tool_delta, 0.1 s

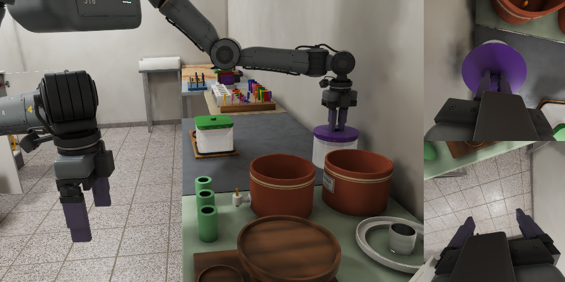R -216 302 480, 0 100 0, 0 0 -100, 94. L 397 335 1018, 0 100 0, -100 0 -8, 21. Base. Camera 488, -1 34 94, 100 4 0

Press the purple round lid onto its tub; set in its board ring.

R500500501 L476501488500500496494 B500500500
